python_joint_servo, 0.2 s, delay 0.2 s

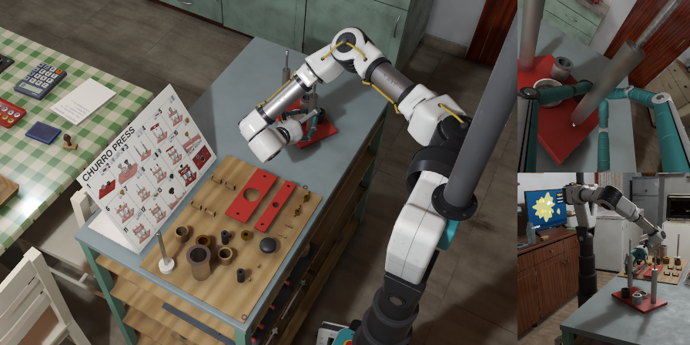R joints 93 33 -130 88 -119 114 61, 475 -446 120, -9 -93 -35, -100 8 3, 18, tips 0 -26 199, 6 6 197, -10 6 197. Torso joints 463. Base. Camera -22 767 1461, 31 -54 -78, -87 -50 0
arm.servo_j([1.629, 0.573, -2.272, 1.536, -2.068, 1.995, 1.070])
arm.gripper.move(0.018)
arm.move_thumb(0.000, -0.026, 0.199)
arm.move_index(0.006, 0.006, 0.197)
arm.move_middle(-0.010, 0.006, 0.197)
torso.move(0.463)
base.move(0.000, 0.000, 0.000)

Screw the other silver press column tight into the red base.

arm.servo_j([1.624, 0.584, -2.260, 1.521, -2.049, 1.977, 1.044])
arm.gripper.move(0.003)
arm.move_thumb(0.000, 0.002, 0.190)
arm.move_index(0.003, -0.012, 0.193)
arm.move_middle(-0.008, -0.010, 0.193)
